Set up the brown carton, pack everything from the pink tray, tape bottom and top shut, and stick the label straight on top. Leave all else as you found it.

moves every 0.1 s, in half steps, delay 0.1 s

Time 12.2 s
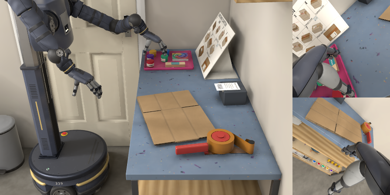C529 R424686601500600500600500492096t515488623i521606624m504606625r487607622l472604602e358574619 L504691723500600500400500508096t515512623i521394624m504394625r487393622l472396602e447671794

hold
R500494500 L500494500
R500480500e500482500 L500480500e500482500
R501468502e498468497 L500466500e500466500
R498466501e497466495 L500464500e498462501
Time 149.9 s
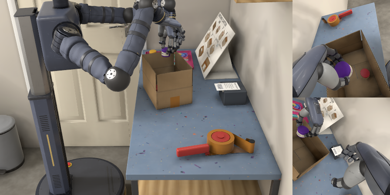C529 R518632608507600505579491561060t515509625i521584625m504584625r488585621l473587609e466639540 L518661662475597503459486590038t515480624i521427626m504427626r487434622l472432609e472639738

L499542502
L499580502
L499600502
L500602500
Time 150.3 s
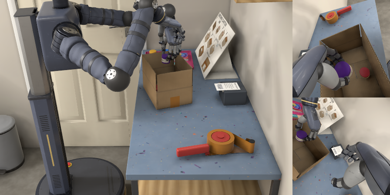C529 R518632608507600505579491561060t515509625i521584625m504584625r488585621l473587609e466639540 L518675662475597503459486590038t515480624i521427626m504427626r487434622l472432609e470646739

L498602499e483544505
L498600499
L499598502
L500594500
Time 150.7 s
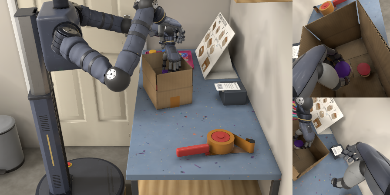C529 R518632608507600505579491561060t515509625i521584625m504584625r488585621l473587609e466639540 L518694662475597503459486590038t515480624i521427626m504427626r487434622l472432609e467654739

L500574500
L500550500
L500536500
L498530499
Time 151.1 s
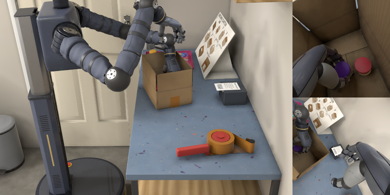C529 R518632608507600505579491561060t515509625i521584625m504584625r488585621l473587609e466639540 L518710662475597503459486590038t515480624i521427626m504427626r487434622l472432609e464662737

L500518500
hold
hold
hold
L499504502t500484497i499510498m501506498
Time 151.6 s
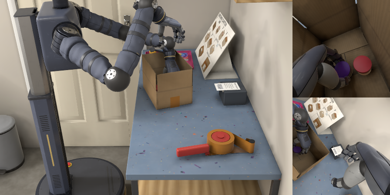C529 R518632608507600505579491561060t515509625i521584625m504584625r488585621l473587609e466639540 L518712662475597503459487590038t516481624i521427626m504427625r487434622l472432609e463663736

Lt500495499i500503499m500502499
Lt500501500i500499500m500499500r500499500l500499500
L499502502t500502500i500498500m500498500r500497500l500497500
Lt500503500i500497500m500497500r500496500l500496500
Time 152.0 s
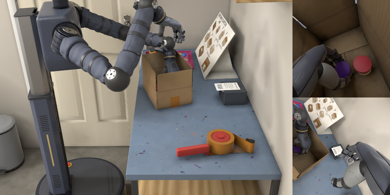C529 R518632608507600505579491561060t515509625i521584625m504584625r488585621l473587609e466639540 L518712662476597503459487590041t517482624i521426626m504426625r487434622l472432609e463663737

Lt500504500i500496500m500496500r500495500l500495500
Lt499509500i500491500m500491500r500485500l500485500
Lt499507500i500493500r500485500
Lt499504500l501490500
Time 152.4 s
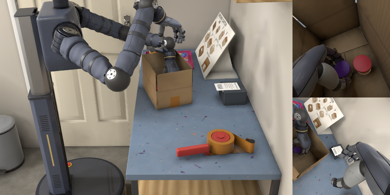C529 R518632608507600505579491561060t515509625i521584625m504584625r488585621l473587609e466639540 L518712662475597503459486590054t516488624i521419626m504420625r487423622l472420609e463663737

Lr500496499l501496500
L500496500t499500500
L500480500
L500456500
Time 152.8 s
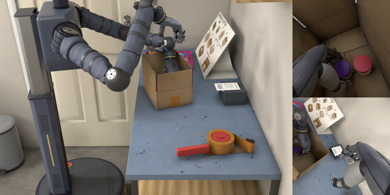C529 R518632608507600505579491561060t515509625i521584625m504584625r488585621l473587609e466639540 L518712662475597503459486590059t516491624i521416626m504416625r487416621l473413609e463663737

L500416500
L500384500e520446514
L500370500e524436511
L500370500e524436505
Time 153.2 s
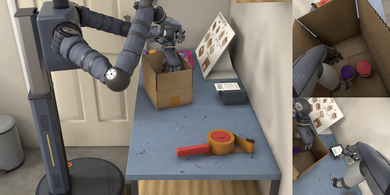C529 R518632608507600505579491561060t515509625i521584625m504584625r488585621l473587609e466639540 L518692662476597503459487590059t515491624i521416626m504416625r487416621l473413609e467652739

L500368500
L500376500501498503500
L500412504497478514500
L502452511494458528500
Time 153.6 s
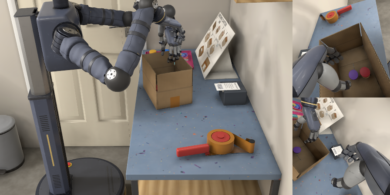C529 R518632608507600505579491561060t515509625i521584625m504584625r488585621l473587609e466639540 L518665662474597503457486589059t515491624i521416626m504416625r487416621l473413609e471641739

L504474523496448535500
L506478530496446533500
L504480536496446533500
L501482543498446533500
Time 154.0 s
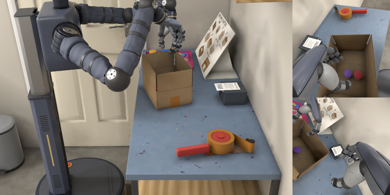C529 R518632608507600505579491561060t515509625i521584625m504584625r488585621l473587609e466639540 L518658667454588485430476568059t515491624i521416626m504416625r487416621l473413609e469640744

L500484551501444532500e482488542
L499486559503444531500
L498490568503446531500
L501496573505446534500
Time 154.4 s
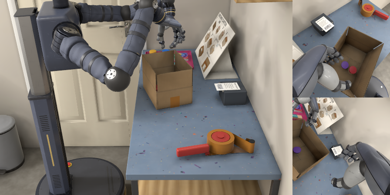C529 R518632608507600505579491561060t515509625i521584625m504584625r488585621l473587609e466639539 L517655676446577466418459539059t515491624i521416626m504416625r487416621l473413609e466638751

L501500579507446533500
L500504585507446533500
L500510592510448531500
L501516596512448532500
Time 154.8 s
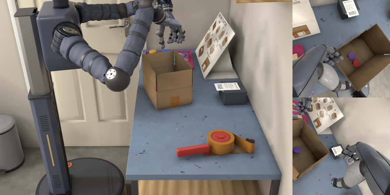C529 R518632608507600505579491561060t515509625i521584625m504584625r488585621l473587609e466639539 L517654692447565446421439504059t515491624i521416626m504416625r487416621l473413609e460637760

L501520601514448531500
L502528605516448532500e470488536
L503534608520448531500e474488529
L502540610524450528500e478488524
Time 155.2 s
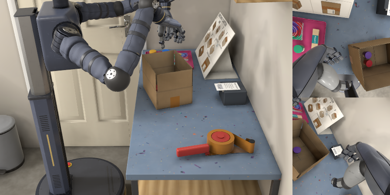C529 R518632608507600505579491561060t515509625i521584625m504584625r488585621l473587609e466639540 L517660716458559431447422466059t515491624i521416626m504416625r487416621l473413609e452635770

L503546608527450525500
L503552606530450524500
L506556600534450519500
L506560594538450514500
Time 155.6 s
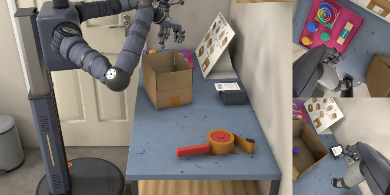C529 R518632608507600505579491561060t515509625i521584625m504584625r488585621l473587609e466639540 L518669736470565430477424440059t515491624i521416626m504416625r487416621l473413609e449634773

L503562584540452508500
L503562573544454503500
L504560559546456498500
L502556546546458491500
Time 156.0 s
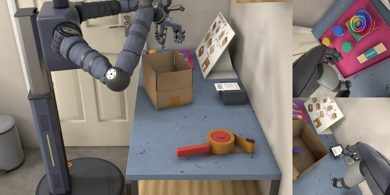C529 R518632608507600505579491561060t515509625i521584625m504584625r488585621l473587609e466639540 L519682756489582443509444418059t515491624i521416626m504416625r487416621l473413609e447635774

L501552532547460483500e492512505
L499548521546462479500e492512504
L498542510546464474500
L497536503542468473500
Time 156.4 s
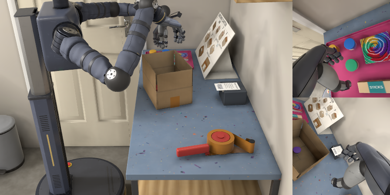C529 R518632608507600505579491561060t515509625i521584625m504584625r488585621l473587609e466639540 L520694765510596474531472409059t515491624i521416626m504416625r487416621l473413609e446638775

L496524499526480482500
hold
L500500500
hold
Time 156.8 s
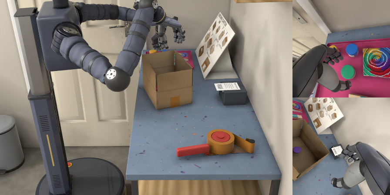C529 R518632608507600505579491561060t515509625i521584625m504584625r488585621l473587609e466639540 L521700766525597497543486411059t515491624i521416626m504416625r487416621l473413609e445641774

L500502500
L500520500502500501500
L501540503
L501544503
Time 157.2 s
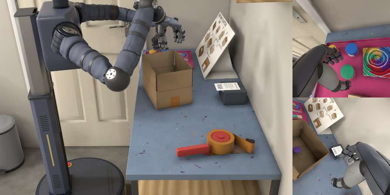C529 R518632608507600505579491561060t515509625i521584625m504584625r488585621l473587609e466639540 L521704766525597497543487411059t515491624i521416626m504416625r487416621l473413609e446643773

L500538500
L500532500
L500530500
L500518500
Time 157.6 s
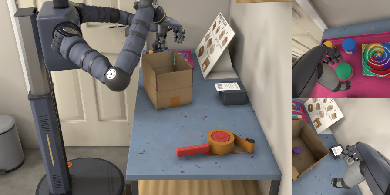C529 R518632608507600505579491561060t515509625i521584625m504584625r488585621l473587609e466639540 L521711767525597497543487411059t515491624i521416626m504416625r487416621l473413609e446647771

hold
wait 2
Lt500494500i500505500m500505500r500505500l500504500
hold
Lm500505500r500505500l500504500
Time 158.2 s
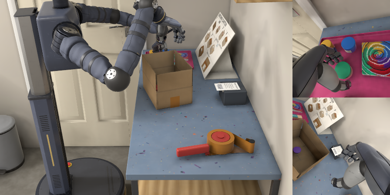C529 R518632608507600505579491561060t515509625i521584625m504584625r488585621l473587609e466639540 L521712767525597497543487411058t515490624i521417626m504417625r487416621l473414609e446647771

Lt500496500i500505500m500505500r500505500l500504500
Lt500496500i500505500m500505500r500505500l500504500
Li500505500m500505500r500505500l500504500
Lt500496500i500506500m500505500r500505500l500504500
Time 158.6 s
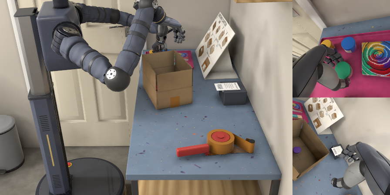C529 R518632608507600505579491561060t515509625i521584625m504584625r488585621l473587609e466639540 L521712767525597497543487411045t515484624i521424626m504424625r487423621l473420609e446647771

Lt500501500i500501500m500505500r500505500l500504500
Lt500499500i500501500m499500500r500506500l500506500
Lt501490499i499504499m500501500r500504500l500506500
Lt501481497i499509498m500502499
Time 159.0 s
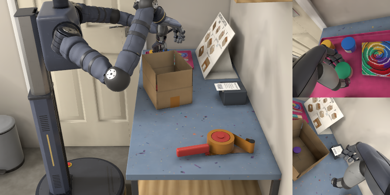C529 R518632608507600505579491561060t515509625i521584625m504584625r488585621l473587609e466639540 L521712767525597497543487411042t515484625i521426626m504428626r487430621l473425609e446647771

Lt501477495i499512497m501505498
L500492500t501479495
L500480500t501479495i500514497m500508498r500502500l500502500
L500462496500514500500
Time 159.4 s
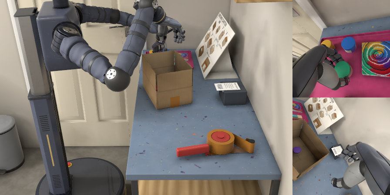C529 R518632608507600505579491561060t515509625i521584625m504584625r488585621l473587609e466639540 L521711767525597497543487411038t515480624i521426625m504426625r487432621l473430609e446646772

L499444487504538501500e482468525
L499432474506556502500e478458530
L498430459503562503500
L498432442500562504500
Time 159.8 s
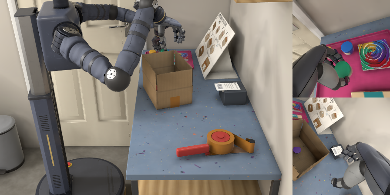C529 R518632608507600505579491561060t515509625i521584625m504584625r488585621l473587609e466639540 L521699762522597493514489402038t515480624i522426625m503427625r487434621l472431609e442639777

L497434428500562506500
L495436417498562506500
L494438406498562506500e506472500
L491438398496560505500e515472493
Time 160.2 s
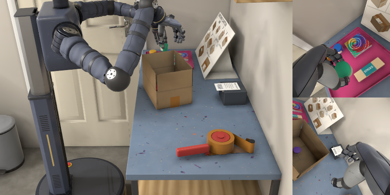C529 R518632608507600505579491561060t515509625i521584625m504584625r488585621l473587609e466639540 L520685746513598484469489406038t515480624i522427625m503427625r487434621l472431609e442633778

L489440391496560505500e522476487
L489444387494562504500e526480482
L488446383494562504500e532478476
L487448380494560504500
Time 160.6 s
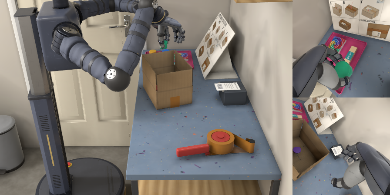C529 R518632608507600505579491561060t515509625i521584625m504584625r488585621l473587609e466639540 L517673722500598478431485429038t515480624i522427625m503427625r487434621l472431609e447628775

L485452379492560504500
L483456379492560504500
L482460376492560504500
L481464378493562502500e545486448
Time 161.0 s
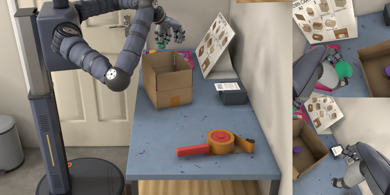C529 R518632608507600505579491561060t515509625i521584625m504584625r488585621l473587609e466639540 L514663695487596477408480468038t515480624i522427625m503427625r487434621l472431609e457626766

L482468380492562499500e543484448
L483472385492560499500e541494442
L481478391494560500500e540500438
L481486397494562498500
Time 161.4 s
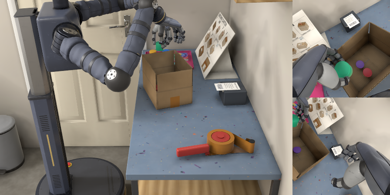C529 R518632608507600505579491561060t515509625i521584625m504584625r488585621l473587609e466639540 L511657673478595480402479507038t515480624i522427625m503427625r487434621l472431609e464624757

L482494406493562495500
L484500417493560495500
L485508431496560494500
L488518446498562493500
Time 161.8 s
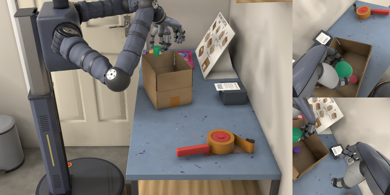C529 R518632608507600505579491561060t515509625i521584625m504584625r488585621l473587609e466639540 L507655652473595488416482551038t515480624i522427625m503427625r487434621l472431609e471626744

L492528463501562492500
L496526477500546494500
L497514490499522497500
hold
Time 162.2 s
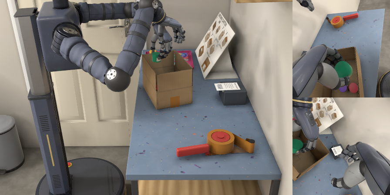C529 R518632608507600505579491561060t515509625i521584625m504584625r488585621l473587609e466639540 L505660644474597499443486581038t515480624i522427625m503427625r487434621l472431609e474631735

hold
hold
hold
L500542500e495518507
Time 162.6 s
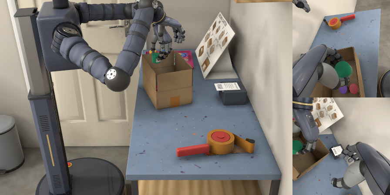C529 R518632608507600505579491561060t515509625i521584625m504584625r488585621l473587609e466639540 L505660644475597499445486583038t515480624i522427625m503427625r487434621l472431609e474631735

L499584502e492538510
L499604502
L501602503
L500600500
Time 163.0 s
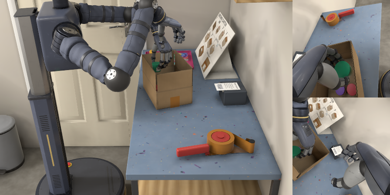C529 R518632608507600505579491561060t515509625i521584625m504584625r488585621l473587609e466639540 L505677644475597500445486583038t515480624i522427625m503427625r487434621l472431609e472641737

L500600500
L500598500
L498594499e486542497
L498572499
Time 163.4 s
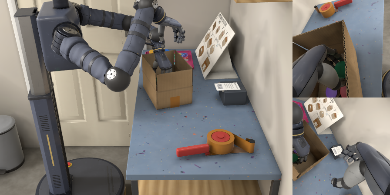C529 R518632608507600505579491561060t515509625i521584625m504584625r488585621l473587609e466639540 L505699644474597500445486583038t515480624i522427625m503427625r487434621l472431609e469652736

L500550500
L499538502
L499532502
L500518500501500498500
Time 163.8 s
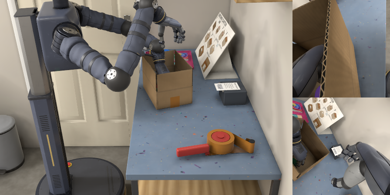C529 R518632608507600505579491561060t515509625i521584625m504584625r488585621l473587609e466639540 L505709644475597500445486583038t515480624i522427625m503427625r487434621l472431609e468655735

hold
L500500500
hold
Lt500484497i499510498m501506498
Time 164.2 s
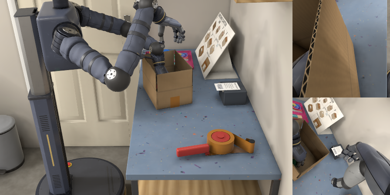C529 R518632608507600505579491561060t515509625i521584625m504584625r488585621l473587609e466639540 L505711644475597500445486583038t515480624i522427625m503427625r487434621l472431609e467656735

Lt500495499i500504499m500502499
Lt500501500i500499500m500499500r500499500l500499500
Lt500502500i500498500m500498500r500497500l500497500
Lt500503500i500496500m500496500r500496500l500496500
Lt500503500i500496500m500495500r500495500l500495500
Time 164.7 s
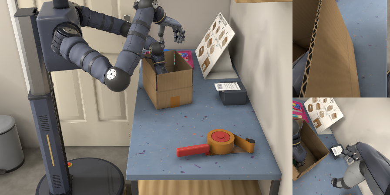C529 R518632608507600505579491561060t515509625i521584625m504584625r488585621l473587609e466639540 L505712644475597500445486583042t515483624i522425625m504426625r487433621l472430609e467656735

Lt500508500i500492500m500492500r500488500l500485500
Lr500488500
Lt500504500r500489500
hold
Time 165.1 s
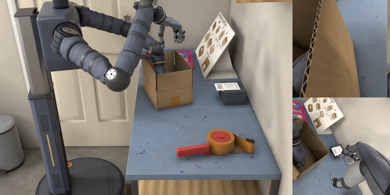C529 R518632608507600505579491561060t515509625i521584625m504584625r488585621l473587609e466639540 L505712644475597500445486582056t515489624i522418625m504418625r487422621l472417610e467656735

L500496500
L500480500
L500456500
L500418500
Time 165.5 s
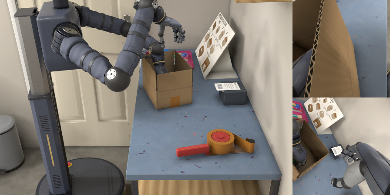C529 R518632608507600505579491561060t515509625i521584625m504584625r488585621l473587609e466639540 L505709644475597500445486583058t515490624i522416625m504417625r487416621l472414609e468655735

L497384501e518442509
L499370502e521430508
L500368500e519430501
L501368498e517432495
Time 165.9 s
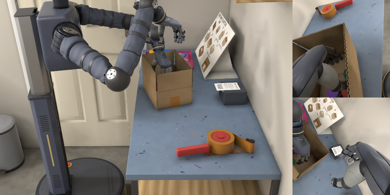C529 R518632608507600505579491561060t515509625i521584625m504584625r488585621l473587609e466639540 L505688644476597500445486582058t515490624i521416625m504417625r487416621l472414609e471645737

L500376500500496500500e512436496
L503408516500476496500e502446518
L511442534499452491500
L520468556497440490500
